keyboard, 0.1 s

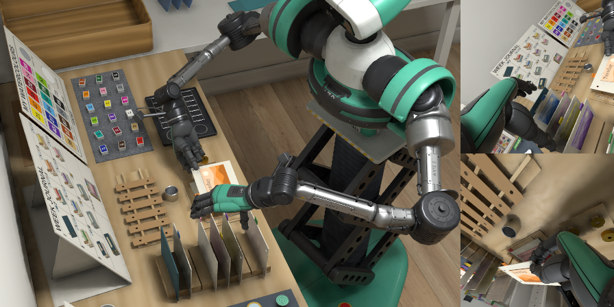R -83 1487 1461, 49 9 -87, -2 100 9, 0, tips 16 41 124, 24 52 125, 7 52 125, -10 43 56, -22 42 51. L -10 1347 1167, -21 98 8, 93 22 -29, 96, tips 15 12 123, 21 -106 124, 4 -106 125, -13 -107 122, -28 -104 102. Base. Camera 1553, 1 70 71, 100 -1 0

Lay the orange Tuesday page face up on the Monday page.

R> a2 f4 w1 q1
